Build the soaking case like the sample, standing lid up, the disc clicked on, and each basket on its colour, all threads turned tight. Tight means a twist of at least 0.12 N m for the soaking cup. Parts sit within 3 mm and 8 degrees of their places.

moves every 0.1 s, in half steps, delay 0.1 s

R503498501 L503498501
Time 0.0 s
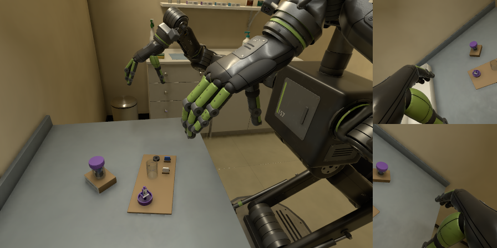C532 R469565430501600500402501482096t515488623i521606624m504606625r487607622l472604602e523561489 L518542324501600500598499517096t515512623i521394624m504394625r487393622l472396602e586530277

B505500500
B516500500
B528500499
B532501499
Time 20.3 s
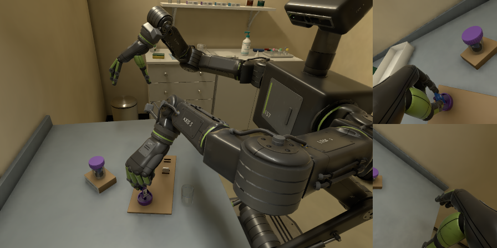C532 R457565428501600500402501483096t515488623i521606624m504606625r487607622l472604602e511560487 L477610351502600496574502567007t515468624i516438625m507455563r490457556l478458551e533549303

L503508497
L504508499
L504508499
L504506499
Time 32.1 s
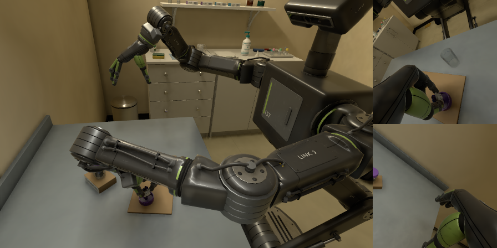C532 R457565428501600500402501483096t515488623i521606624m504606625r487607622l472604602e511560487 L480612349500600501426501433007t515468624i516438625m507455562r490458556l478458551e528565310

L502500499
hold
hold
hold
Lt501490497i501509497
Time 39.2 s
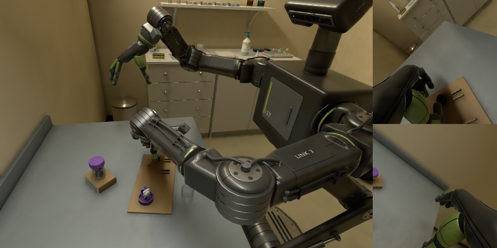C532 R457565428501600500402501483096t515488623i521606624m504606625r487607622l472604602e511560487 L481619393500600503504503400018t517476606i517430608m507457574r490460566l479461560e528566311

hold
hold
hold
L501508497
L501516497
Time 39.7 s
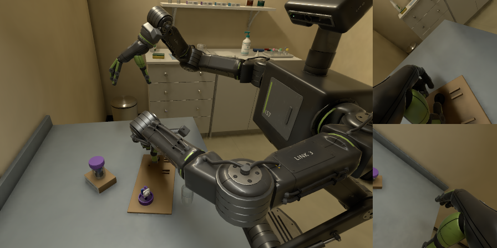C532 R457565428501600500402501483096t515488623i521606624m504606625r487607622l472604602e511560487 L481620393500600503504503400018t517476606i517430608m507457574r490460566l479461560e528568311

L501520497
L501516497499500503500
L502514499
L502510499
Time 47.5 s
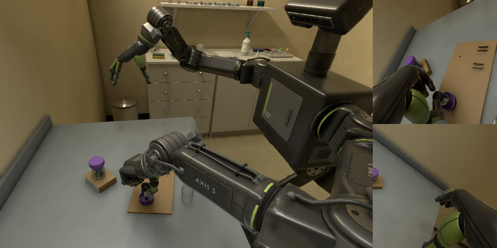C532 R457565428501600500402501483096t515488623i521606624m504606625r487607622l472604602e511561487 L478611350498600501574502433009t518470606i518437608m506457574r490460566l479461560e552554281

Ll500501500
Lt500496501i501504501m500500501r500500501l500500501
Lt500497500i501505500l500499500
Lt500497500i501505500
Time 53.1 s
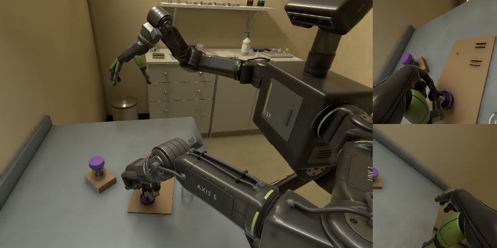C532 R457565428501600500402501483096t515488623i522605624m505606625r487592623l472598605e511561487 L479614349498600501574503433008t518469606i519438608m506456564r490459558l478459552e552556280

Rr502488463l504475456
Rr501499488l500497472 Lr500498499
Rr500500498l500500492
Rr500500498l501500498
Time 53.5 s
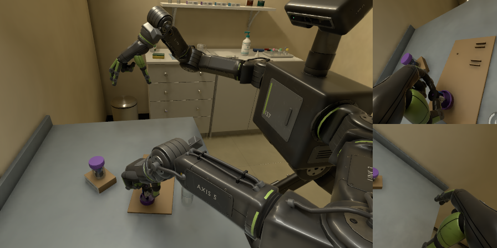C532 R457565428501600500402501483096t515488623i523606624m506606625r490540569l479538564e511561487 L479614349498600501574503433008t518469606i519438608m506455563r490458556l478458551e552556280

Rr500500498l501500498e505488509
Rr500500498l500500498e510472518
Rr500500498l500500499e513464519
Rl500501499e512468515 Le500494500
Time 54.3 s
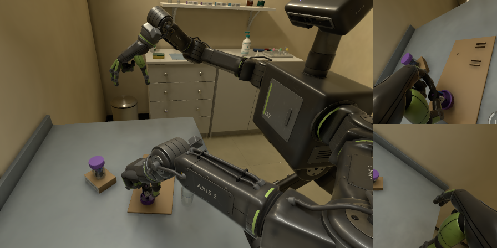C532 R457565427502600495401501485086t515495624i523595626m506599625r490540566l479539559e514553492 L479613349498600501574503433008t518469606i519438608m506455563r490457556l478458551e552555280

R509502490434538481500t500511500i500495500m500488500 L502468499503498497500
R513496489425544474500t500506500i500495500m500495500 L502460499508496493500
R514492486420546467500t500501500i500499500 L504452499512494492500
R516486486422544460500t500512499i500493500m500495499r500501498l500500499 L504448499515492488500
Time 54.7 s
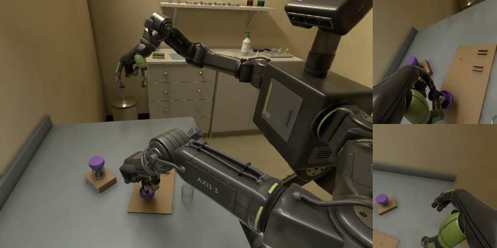C532 R459566424508587451401514509061t515509624i524585625m506585625r490540566l479539559e518560498 L479607350501600505576503434008t518469606i519438608m506455563r490457556l478458551e553554280

R516482486423542455500t500503500i500498500m500498500r500501500l500499500 L504448499518490485500
R516476484423540451500t500499500i500501500l500500501 L506448498522488484500e504488499
R517474483426538448500i500503500r500500501l500500501 L508446497524488483500
R517474483429534444500 L509448497525488481500
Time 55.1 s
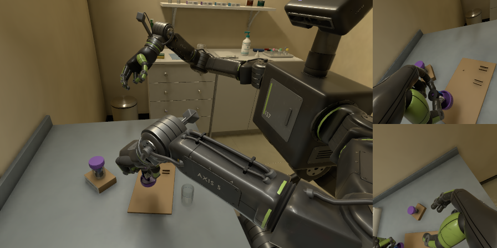C532 R462561419507542409418554519054t515513624i524582625m506583625r490541566l479539559e524568505 L480596350510598518580503441008t518469606i519438608m506455563r490457556l478458551e554552279

R519474481429532438500 L512448498527486482500
R516474479432528435500e517518513 L512452498527486482500
R518476479435524432500 L514454497526488484500
R518478479437520429500 L515456499528488484500
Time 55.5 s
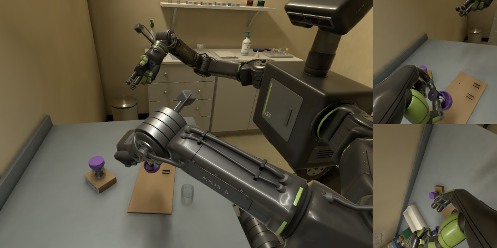C532 R465553414490492401454589498058t515510624i524584625m506584625r490541566l479539560e528573508 L482585350520590538586503450008t518469606i519438608m506455563r490457556l478458551e556551278

R517480477436516427500 L515458499528486484500
R517480475437512425500 L513460500529486486500
R517482475441508423500 L513460500529486487500
R518484474444504420500 L515460499531486487500t502493497
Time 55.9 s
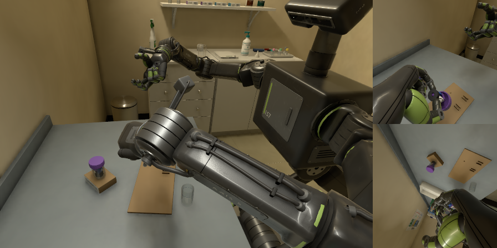C532 R467548410463461415503590457058t515510624i524584625m506584625r490541566l479539560e530578509 L485575351524578558591502459008t518469606i519438608m506455563r490457556l478458551e560553275

R520486472444500420500 L516460498531486487500
R518488472446498419500 L515462499530488489500e525502487
R520488472448496419500 L515462499530488489500e527504486
R522488471450492418500 L515462501533486491500
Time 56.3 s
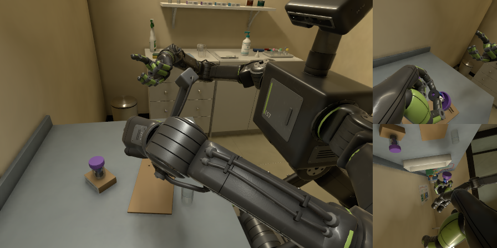C532 R469545404437461433547550427058t515510624i524584625m506584625r490541566l479539560e530581508 L487567351524560576595502469008t519470606i519438608m506455563r490457556l478458551e565554272

R523488470450488418500 L515460501533486491500
R523490470452486417500 L517462500531488491500
R524488472454484417500 L518460502531486493500
R524486472454482417500 L516460503532486495500
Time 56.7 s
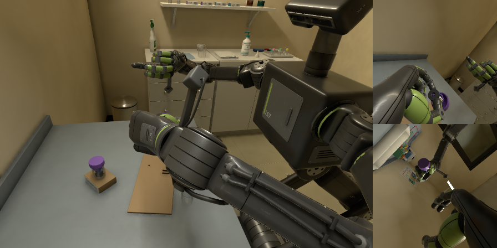C532 R473544398423483439564485424058t515510624i524584625m506584625r490541566l479539560e529582506 L490558352519539590598501479008t519470606i519438608m506455563r490457556l478458551e571557269

R524484472454480417500 L518458502532486495500e526524489
R527484474454478419500 L518458504532488495500e525526491
R525482474455478416500 L518456504533488497500e525522491
R525480476458476417500 L518454504532486499500e523518494
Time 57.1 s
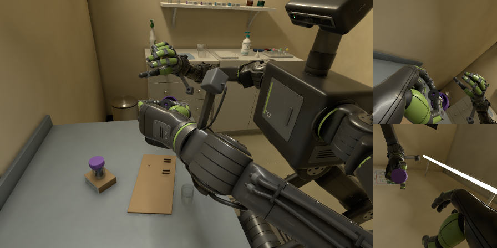C532 R477542393428506431548432444058t515510624i524584625m506584625r490541566l479539560e526582504 L493549353511518598599500489008t519470606i519438608m506455563r490457556l478458551e577561267

R526478478456476418500 L521452505531486498500e521516495
R526478478456474418500e484530467 L519454506529488498500e516514497
R526478478458472417500 L517456507525490500500e508512499
R525478481460474417500 L517458505522492501500
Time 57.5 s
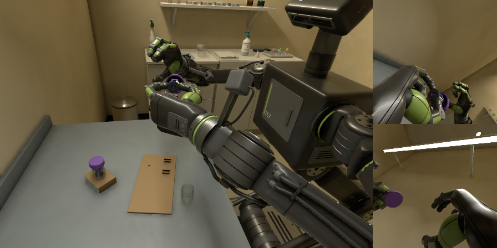C532 R484538386455521413493402480058t515510624i524584625m506584625r490541566l479539560e523585499 L497538354500493600600500500008t519470606i519438608m506455563r490457556l478458551e582564266

R526480482460474417500 L515464505520494502500
R526480482459472415500 L513470506513494502500
R524482483462474416500 L510476505509496501500
R524486483464476415500e483528447 L508478504506498500500
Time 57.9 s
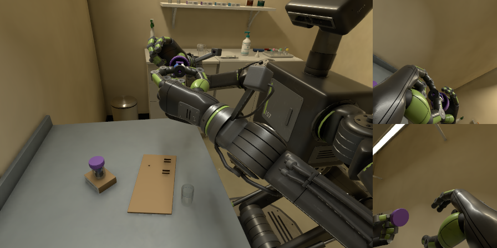C532 R490535382483514402443418498058t515510624i524584625m506584625r490541566l479539560e519592490 L499530354495479598600500505008t519470606i519438608m506455563r490457556l478458551e583564265

R526490482466476415500 L506484504506498500500
R522494484470478421500 Lt499493496
R519498487477482434500 L503496501
R516500492485488452500
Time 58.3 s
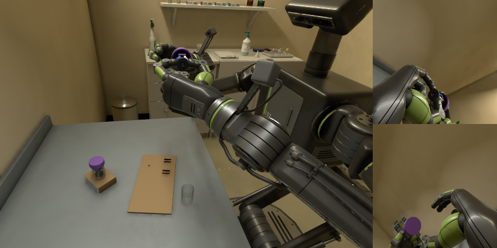C532 R496531377504492400405468499058t515510624i524584625m506584625r490541566l479539560e516598478 L500527355493475597600500507008t519470606i519438608m506455563r490457556l478458551e584562265

R511500496491494469500
R506500500495498487500
hold
hold
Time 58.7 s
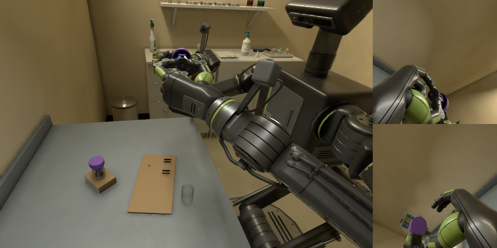C532 R499531375507480402400500493058t515510624i524584625m506584625r490541566l479539560e516601471 L500526354493475597600500507008t519469606i519438608m506455563r490457556l478458551e584562265

hold
hold
R501496502500500500500e498492505
R503496503 L502498506
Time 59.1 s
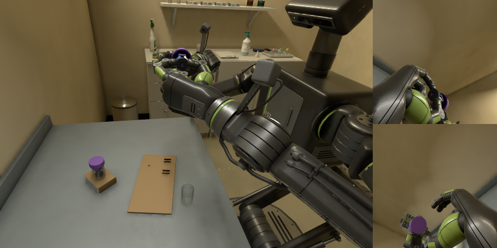C532 R499531375507480402400500493058t515510624i524584625m506584625r490541566l479539560e516601471 L500526355493475597600500507008t519469606i519438608m506455563r490457556l478458551e584562265

R504496505
hold
hold
R504488488507496502500t500501500i500499500m500498500
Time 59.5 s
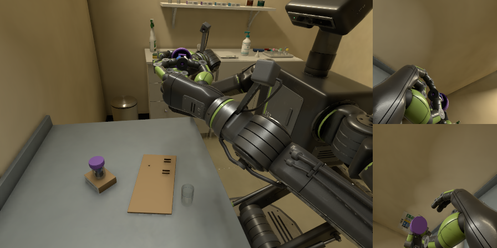C532 R499531376507480402400500493058t515510624i524584625m506584625r490541566l479539560e515600472 L500526355493475597600500507008t519469606i519438608m506455563r490457556l478458551e584562265

R507478476511492502500
R506476475513492502500
R505482479511494502500
R504488488507496502500
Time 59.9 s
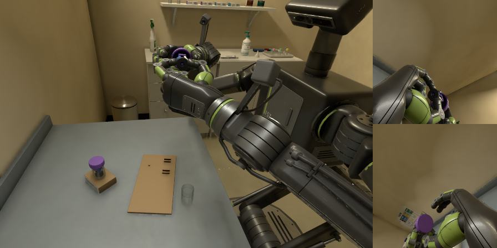C532 R500528371512488401401500488056t515511624i524583625m506582625r490541566l479539560e511593470 L500526355493475597600500507008t519469606i519438608m506455563r490457556l478458551e584562265

hold
hold
hold
hold
R506496492
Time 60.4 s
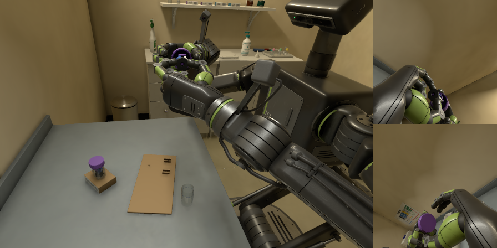C532 R500527370513490401401499487056t515511624i524583625m506582625r490541566l479539560e510590469 L500526355493475597600500507008t519469606i519438608m506455563r490457556l478458551e584562265

R507494483500502500500
R505494479
R507496483
R504498492
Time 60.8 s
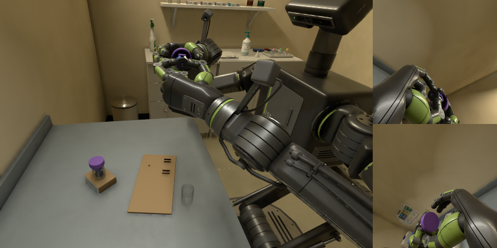C532 R501527367512490401401499488056t515511624i524583625m506582625r490541566l479539560e509590465 L500526355493475597600500507008t519469606i519438608m506455563r490457556l478458551e584562265

R502498499
hold
Rt500506500i500494500m501494500
Rt500512500i500488500m501488500
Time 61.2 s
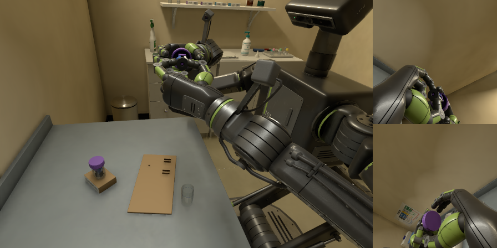C532 R501527365512490401401499488056t515511624i524582625m506582625r490541566l479539560e508590463 L500526355493475597600500507008t519469606i519438608m506455563r490457556l478458551e584562265

Rt500512500i500488500m500488500
Rt500510500i500493500m500495500
Rt500499500i500499500 Lt500494498i501511494
Rt501509498i499495499m500494498r500500499l500500499
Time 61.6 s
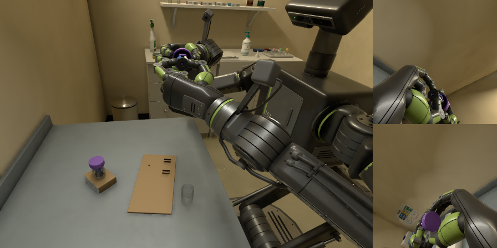C532 R501527365512490401401499488037t515521625i524572626m507573626r490541566l479539560e508590463 L500526355493475597600500507008t519469606i519438608m506455563r490457556l478458551e584562265

Rt502520494i499490497m499489496r500500497l501500497
Rt502528491i498486496m499486495
Rt502526492r500500497l501501497
Rt501526492i498485496m500484495r500500497l501500497
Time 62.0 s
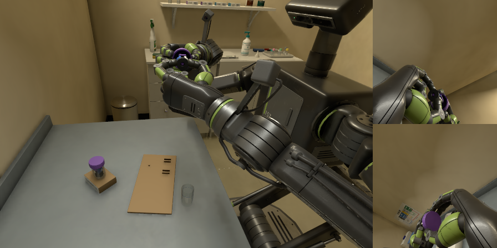C532 R501527365512490401401500488033t516523624i524571625m506571625r490541564l479539557e508590463 L500527355493475597600500507008t519470607i518438608m506455563r490457556l478458551e584562265

Rr500500497l500500498
Rr500500497l500500498
hold
Rr500501497l500501498 Li502510495
Lt500496501i500506502m500500501
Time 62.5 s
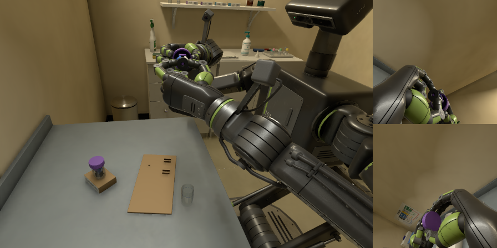C532 R501527365512490401401500488033t516523624i523570625m506571625r490540559l479540554e508590463 L500526355493475597600500507008t519470607i518438608m506455563r490457556l478458551e584562265

Lt501507512i498490515m500501503r500501501l500500501
Ri499486497r499501498l500501499 Lt499524518i496468517m500501506r500503503
Lt497534514i496459509m500499507r500501505l501502505
Lt499531504i500471500m500500506r500501507l500501505
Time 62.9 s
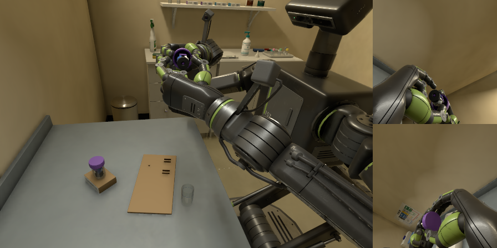C532 R501527365512490401401499488032t515523624i524570625m506571625r490542557l478541552e508590463 L500526355493475597600500507035t518486623i514415626m506456567r490459558l478458552e584562265

Lt498519498i502487498m500500506r500501506l500501504
Lt498509498m500501504r500501505
Lr500500502l500500502
Lr500500501
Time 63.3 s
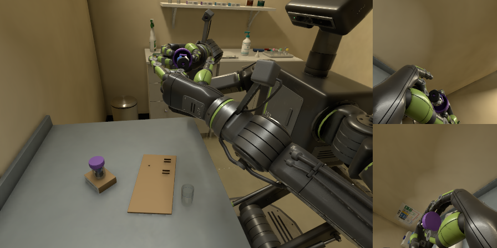C532 R501527365512490401401499488032t515523624i524570625m506571625r490542556l478541552e508590463 L500526355493475597600500507071t516511623i515395624m506456574r490460565l478460557e584562265

hold
R502498506 L502500499t500490501i500510502l501501502
R499498522 L504502486t500484501i500518502
R499504534504500501500e506494540 L505510471498500501500t500486501i500516501e515538499
R503524527522500503500e502470548 L507530461494500500500t500488500i500512500
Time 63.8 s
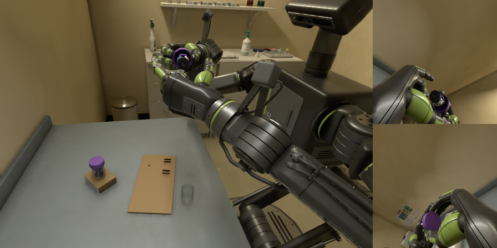C532 R501527366512490401401499488032t515523624i524570625m506571625r490542556l478541552e509590465 L500527353493475597600500507057t515502624i515405626m506457574r490460566l479461559e584563265

R505542509544500505500 L508552457489502500500t500496500i500502500
R508550493558500507500 L509572465485504499500t500490500i500507500m500500498r500499499l500500499e534550501
R509550482564498507500 L508588474480504498500t500495500i500504500m499500500r500499500l500500501e529554505
R507546478567494508500 L509594482476504498500l500500501e527544505
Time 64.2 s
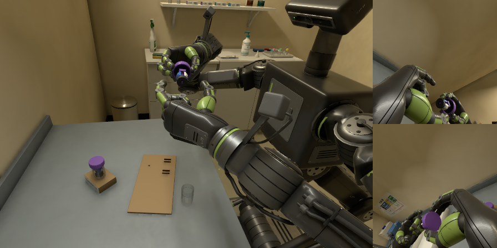C532 R501536369511518402401499488032t515523624i524570625m507571625r490542556l478541552e507580473 L501538345494482598600500506041t515491624i516416626m506457574r490460566l479461559e591573265

R507540478565490509500 L509596484472504499500t500495500i500506500m500499500l501500500
R506536481555474510500 L508596487470504500500t500501500i499500500m501500500r500501500
R502530482544456510500 L509596488470504498500t500501500
R501528485538446512500 L509594490468504499500i500497500
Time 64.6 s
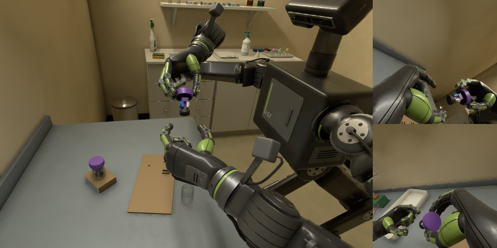C532 R502546365515557419402500482032t515523624i524570625m507571625r490542556l478541552e504564468 L503557341496498600600500504032t515486625i515422626m506456574r490459566l479461560e597580266

R501526485535444515500 L509594488468504501500
R503526484532442518500 L508594487470504500500
R505526483529442522500 L509594488470504500500
R505528483523440524500 L511596494472504499500e504500501
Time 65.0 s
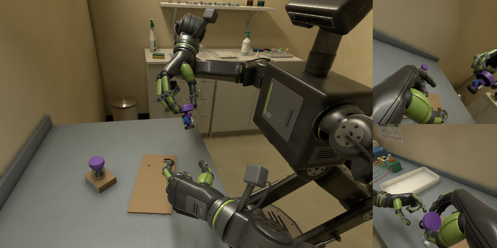C532 R503554362536580452419501441032t515523624i524570625m507571625r490542556l478541552e503561462 L505581337499523597600500501035t515488625i515419626m507457574r490460566l479461559e601580266

R507528485519440525500 L508594499475504500500
R508526487517440524500 L506586506479502501500
R508526487513440525500 L505574515485502499500
R508526487509438525500 L503552516489502500500
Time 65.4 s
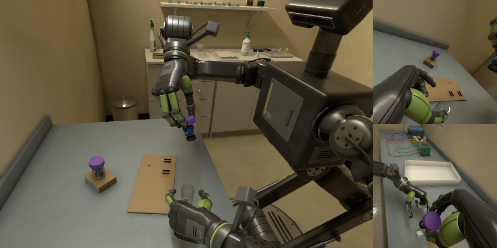C532 R504561359535592482453501412032t515523624i524570625m507571625r490542556l478541552e502560452 L507603336502540591600500498035t515488625i515419626m507457574r490460566l479461559e601583266

R509526488506436523500 L502530512
R509526488504436522500 L503514508496500501500
R509528488499436522500
R507530491497434520500 L501498504
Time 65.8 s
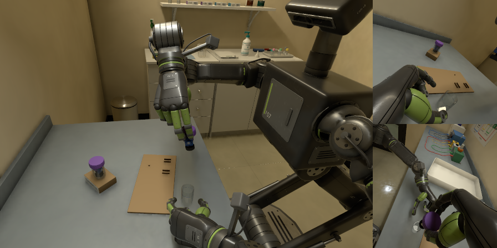C532 R505566357524597499491501400032t515523624i524570625m507571625r490542556l478541552e503561442 L507611339503544590600500497035t515488625i515419626m507457574r490460566l479461559e600586267

R507528491495434517500
R507528491495436515500
R510530492494434513500e507498466
R508532493493432511500e505482473
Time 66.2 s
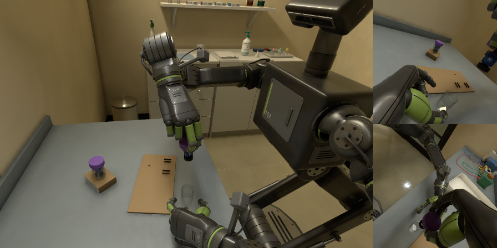C532 R505574354508600505544501410032t515523624i524570625m507571625r490542556l478541552e504564434 L507611339503545589600500497035t515488625i515419626m507457574r490460566l479461559e600586267

R506532494493434509500e506470475 Le502500499
R506536494494434506500e509466471
R506538494495434504500t503527492i497486496r500501499l500501499e513470459
R505536496494438502500e516480460
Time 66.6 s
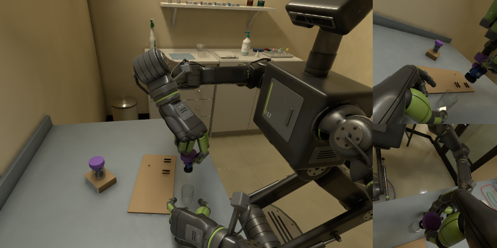C532 R506582352500600502582501442032t515523624i524570625m507571625r490542556l478541552e505558428 L507611339503545589600500497035t515488625i515419626m507457574r490460566l479461559e600585267

R504536499496446501500e516484460
R502526499498460501500e515482465
R501518502498474501500e510486475
R501510502500488500500e507494485
